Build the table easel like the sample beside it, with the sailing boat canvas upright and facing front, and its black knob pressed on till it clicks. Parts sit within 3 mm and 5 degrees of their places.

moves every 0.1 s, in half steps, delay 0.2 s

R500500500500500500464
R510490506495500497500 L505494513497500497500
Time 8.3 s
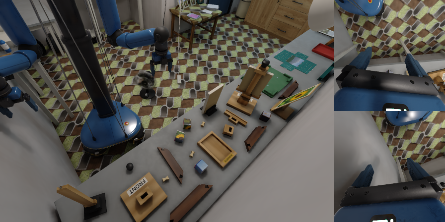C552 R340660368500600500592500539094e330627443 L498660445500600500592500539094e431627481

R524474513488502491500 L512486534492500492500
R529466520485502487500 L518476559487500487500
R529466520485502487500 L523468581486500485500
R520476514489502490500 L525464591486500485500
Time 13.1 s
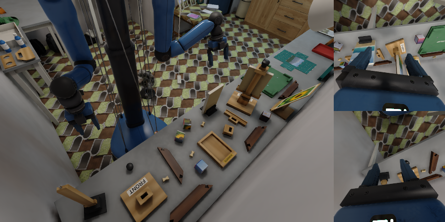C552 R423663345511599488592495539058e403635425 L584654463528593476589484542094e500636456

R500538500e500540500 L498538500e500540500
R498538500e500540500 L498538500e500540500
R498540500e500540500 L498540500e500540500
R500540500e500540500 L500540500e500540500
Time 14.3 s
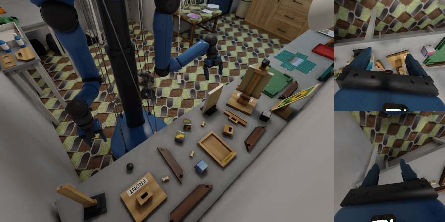C552 R423690345511599488592495539058e403662425 L584681463528593476589484542094e500662456

R500510500e501520496 L500510500e504520501
hold
hold
hold
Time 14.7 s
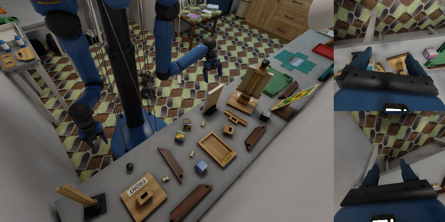C552 R423692345511599488592495539058e403667424 L584684463528593476589484542094e501667456

hold
R500492484491502498500
R502482463485502495500
R502470438478502493500
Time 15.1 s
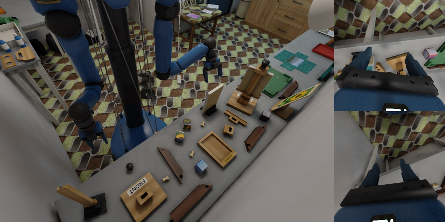C552 R423692344511598485592495539058e403667424 L584684463528593476589484542094e500667456

R501460418475504491500
R502456409475504491500
R499456408476504493500
R502458409476504493500
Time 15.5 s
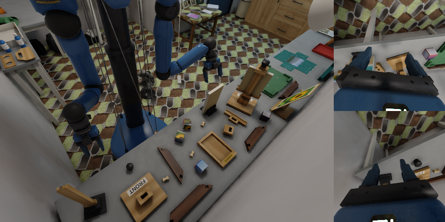C552 R424684327516593468593496537058e405667415 L584684463528593476589484542094e500667456

R502460409474504494500
R502466411476504493500
R504474413476502493500
R507486416476502495500
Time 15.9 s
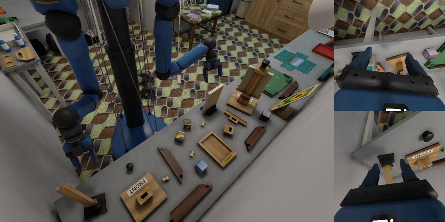C552 R424676309519586453594498535058e406667406 L584684463528593476589484542094e500667456

R509500424478504495500
R509510440482502494500
R508516463487502497500
R505512485492502500500
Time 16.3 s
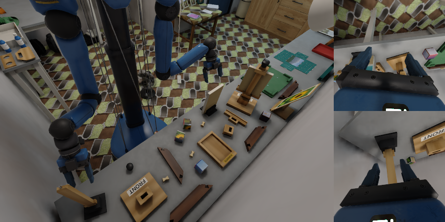C552 R426674290522576439594499534058e407666397 L584684463528593476589484542094e500667456

R501506498
hold
hold
R504512493
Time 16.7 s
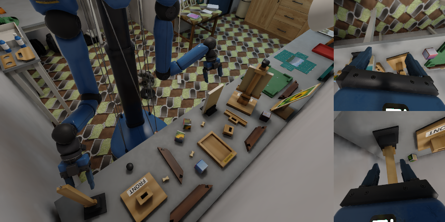C552 R427676288522573436594500533058e407666398 L584684463528593476589484542094e500667456

R508524482500500498500
R511532475
R512534471500500500460
R509528475500500500460
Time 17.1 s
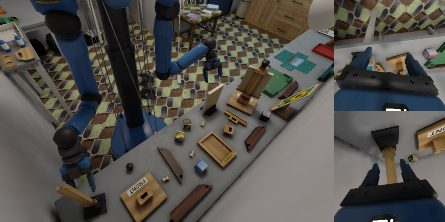C552 R428681285523573436594500533058e407666397 L584684463528593476589484542094e500667456

R505518485500500500460
R503508493500500500460
R501502498498500500463
hold
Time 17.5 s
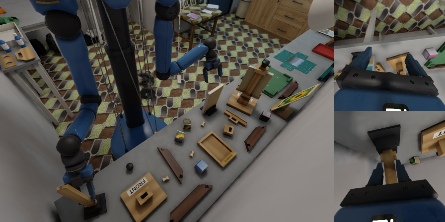C552 R430685281522573436594500533029e408665394 L584684463528593476589484542094e500667456

hold
hold
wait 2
R500484500 L506496499502490501500
R500468500 L512490497504480501497
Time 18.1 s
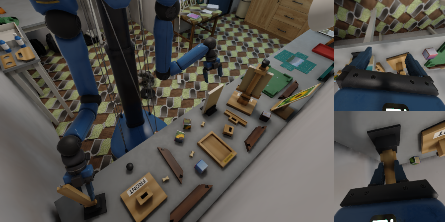C552 R430685281522573435594500533029e408665395 L584684463528593476589484542094e500667456

R500452498 L518486496506474501500
R502440500502498500500 L521482495508468498495
R516428500502494500500 L523480493506464499500
R535424502502490501500 L522480491503464497497
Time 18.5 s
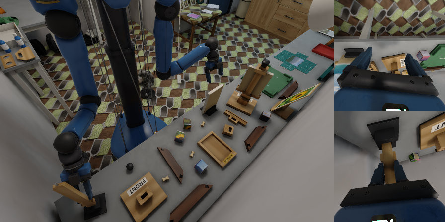C552 R430675281523573436594500533029e408664391 L588681462532594486579482558089e502667457

R561438504504486501500 L524478488503464495500
R583454505506484501500 L525478486501464494500
R594466505505484503500 L523478484498464492500
R598476506505486503500 L523480482496464491495
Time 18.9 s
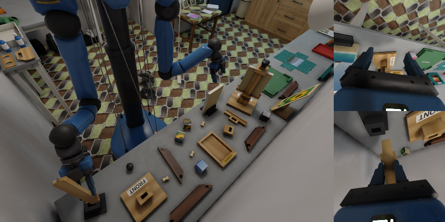C552 R442662281528575441591500542029e412661382 L593676459537593498559478578086e506667457

R598484506504486501500 L522480480494466491500
R598488508502486501500 L521480477494466491500
R598496508502486501500 L521480475492466492500
R596504507504484501500 L521480475489466490495
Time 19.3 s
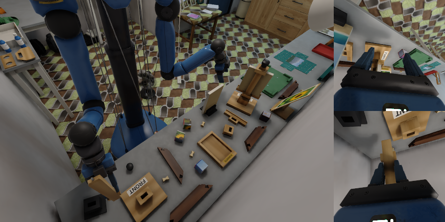C552 R464658283532578446586500552029e421658375 L598672454543590506534478591081e509667457

R584518509505484503500 L520484473489466490500
R568530511503486503500 L519484469488468491497
R543536509502490501500 L519484467486468491500
R518534506502492500500 L519488467486468491497
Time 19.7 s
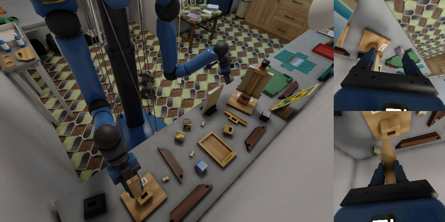C552 R483662285536581453579501561029e428655373 L603668448547588510508484598073e514667455

R503522503 L519490465484468493500
L518490461482468494497
L519492459482470494500
L519498459483470496497
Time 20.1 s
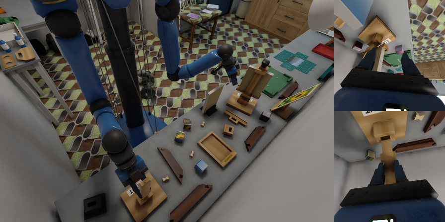C552 R485667285538581455577500564029e428655374 L607665440549586512482497598067e519666452

L519500457481468496500
L518502455481470498496
L516504453482470500500
L516506453480470501497
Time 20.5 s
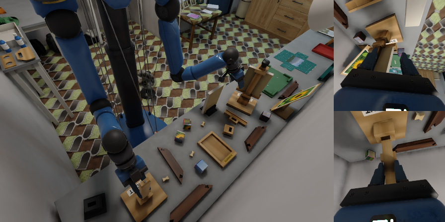C552 R486667285538581455577500564029e428655374 L612666430549586512460511591060e525664448

L517508451480470503500
L516510455482470504500
L510506473488482503500
L502502491
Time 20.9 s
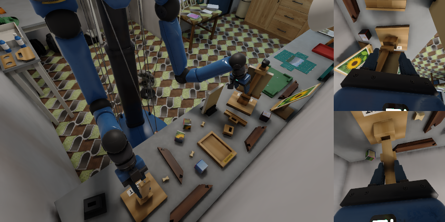C552 R485667285538581455577500564029e428655374 L615668420545589511439521576057e531662443

hold
hold
hold
hold
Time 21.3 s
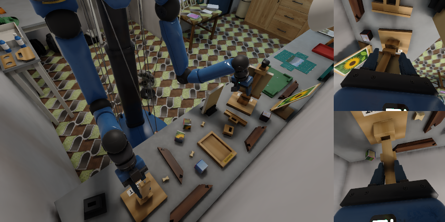C552 R485667286538581455577500564029e428655374 L615668418544589510437523575057e532662443

L508506480493486504496
L513514458485472508500
L515518451483468508500
L514520454486468509500
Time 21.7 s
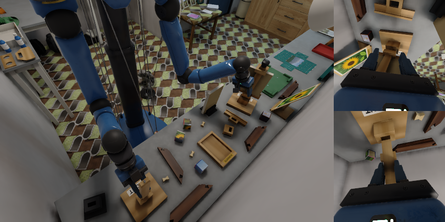C552 R485667286538581455577500564029e428655374 L617669414541591509429525566053e535660440

L512520456486470511500
L511522458487470513500
L509522461489468513500
L510522463489468513500
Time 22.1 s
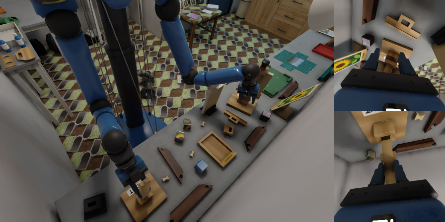C552 R485667285538581455577500564029e428655374 L620674404530595508414524544053e541656435

L508522465491468514500
L507522468493468514500
L508522472493468514500
L507520476495468515500
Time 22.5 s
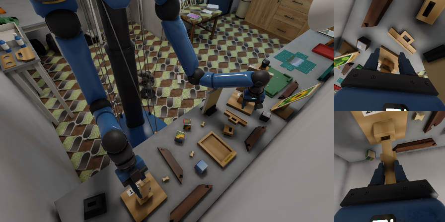C552 R485667285538581455577500564029e428655374 L622680396518598508403516520053e548651430

L505518478497466515500
L506520480497466513500
L504520483499466513500
L503518487501466512500
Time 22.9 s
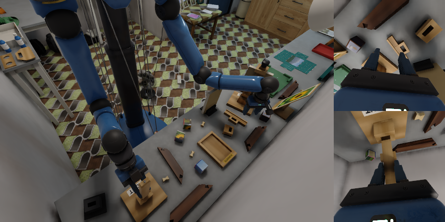C552 R485667285538581455577500564029e428655374 L624684391504600508400505494053e555645426

L504516489503468512500
L504516491504466509500
L504514491504466509500
L503514495506466509500
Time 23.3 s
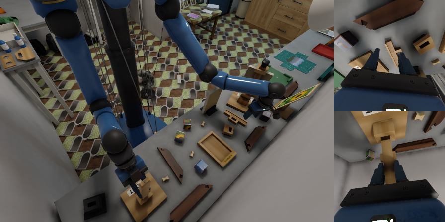C552 R485667285538581455577500564029e428655374 L624689388493599510405497468053e560639423

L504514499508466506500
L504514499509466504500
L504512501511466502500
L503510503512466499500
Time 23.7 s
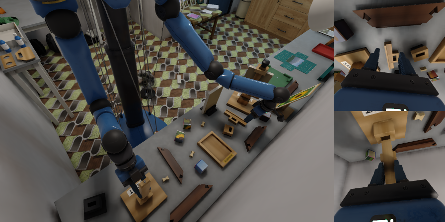C552 R485667285538581455577500564029e428655374 L625692387484598513418494443053e566632420

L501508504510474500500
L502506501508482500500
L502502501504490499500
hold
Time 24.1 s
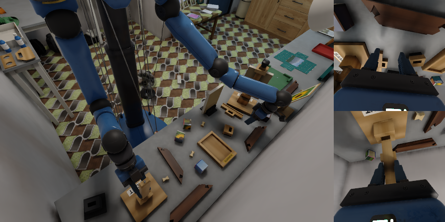C552 R485667285538581455577500564029e428655374 L626694388481597517431499427053e569626418

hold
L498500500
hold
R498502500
